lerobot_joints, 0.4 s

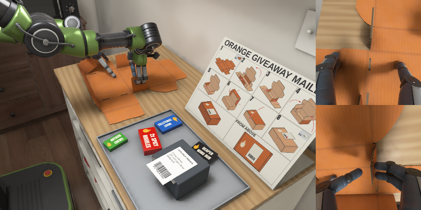R joints -3 37 48 43 -89 94, 637 -108 45, -14 4 -99, 0 -100 -4, 24, tips 0 -21 130, 12 20 130, -12 20 131. L joints -9 1 91 38 -63 78, 576 96 19, 51 3 -86, -1 -100 -4, 126, tips 0 76 145, 12 -74 147, -12 -75 146. Torso joints 731. Base. Camera 331 -964 624, 34 71 -62, 90 -43 1
{"right_j1.pos": -3.2, "right_j2.pos": 36.5, "right_j3.pos": 47.7, "right_j4.pos": 42.6, "right_j5.pos": -89.4, "right_j6.pos": 93.7, "right_grip.pos": 19, "right_thumb_x.pos": 0.0, "right_thumb_y.pos": -20.9, "right_thumb_z.pos": 129.8, "right_index_x.pos": 11.5, "right_index_y.pos": 20.1, "right_index_z.pos": 130.4, "right_middle_x.pos": -11.5, "right_middle_y.pos": 20.5, "right_middle_z.pos": 130.5, "left_j1.pos": -9.2, "left_j2.pos": 1.1, "left_j3.pos": 90.7, "left_j4.pos": 38.1, "left_j5.pos": -62.7, "left_j6.pos": 77.9, "left_grip.pos": 100, "left_thumb_x.pos": 0.0, "left_thumb_y.pos": 75.9, "left_thumb_z.pos": 145.2, "left_index_x.pos": 11.5, "left_index_y.pos": -74.0, "left_index_z.pos": 146.8, "left_middle_x.pos": -11.5, "left_middle_y.pos": -74.7, "left_middle_z.pos": 146.2, "t1.pos": 731.1, "forward.pos": 0.0, "left.pos": 0.0, "turn_left.pos": 0.0}

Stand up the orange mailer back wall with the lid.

{"right_j1.pos": -3.0, "right_j2.pos": 39.7, "right_j3.pos": 41.6, "right_j4.pos": 40.5, "right_j5.pos": -89.3, "right_j6.pos": 93.3, "right_grip.pos": 7, "right_thumb_x.pos": 0.0, "right_thumb_y.pos": -12.9, "right_thumb_z.pos": 129.8, "right_index_x.pos": 11.5, "right_index_y.pos": 12.3, "right_index_z.pos": 130.4, "right_middle_x.pos": -11.5, "right_middle_y.pos": 12.6, "right_middle_z.pos": 130.5, "left_j1.pos": -9.9, "left_j2.pos": 1.8, "left_j3.pos": 87.1, "left_j4.pos": 36.8, "left_j5.pos": -61.0, "left_j6.pos": 77.6, "left_grip.pos": 94, "left_thumb_x.pos": 0.0, "left_thumb_y.pos": 69.4, "left_thumb_z.pos": 147.9, "left_index_x.pos": 11.5, "left_index_y.pos": -73.9, "left_index_z.pos": 146.9, "left_middle_x.pos": -11.5, "left_middle_y.pos": -58.2, "left_middle_z.pos": 151.8, "t1.pos": 729.6, "forward.pos": 0.0, "left.pos": 0.2, "turn_left.pos": 0.0}
